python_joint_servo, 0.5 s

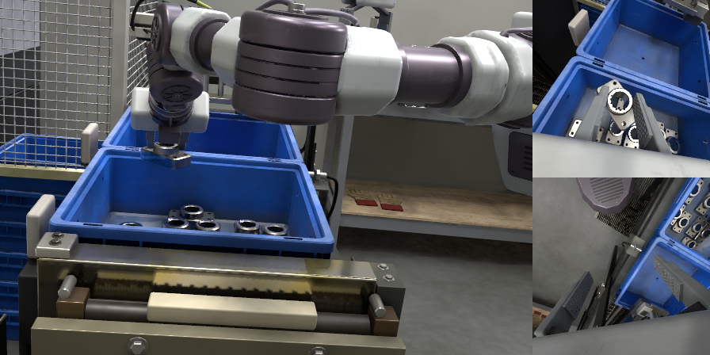R joints 136 0 -101 85 -84 47 172, 445 29 1147, 0 0 -100, 0 100 0, 104. L joints 104 83 -103 107 -40 11 -96, 557 380 987, 63 -45 -63, -58 -82 0, 39. Torso joints 667. Camera -248 997 1238, 65 -70 -28, -71 -70 10
right.servo_j([2.377, 0.008, -1.767, 1.486, -1.467, 0.817, 3.010])
right.gripper.move(0.104)
left.servo_j([1.822, 1.457, -1.798, 1.860, -0.704, 0.189, -1.683])
left.gripper.move(0.039)
torso.move(0.667)

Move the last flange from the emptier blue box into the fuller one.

right.servo_j([2.369, 0.014, -1.760, 1.503, -1.461, 0.805, 3.027])
left.servo_j([1.638, 1.401, -1.880, 1.800, -0.439, -0.024, -1.593])
left.gripper.move(0.000)
torso.move(0.671)
